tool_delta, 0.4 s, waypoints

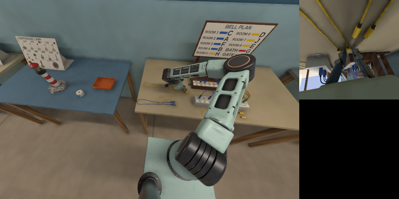R 299 662 551, 65 73 22, -32 0 95, 22. Base. Camera 688, 0 84 55, 100 0 0

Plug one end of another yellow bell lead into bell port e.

R500500500499500501478 B500500500
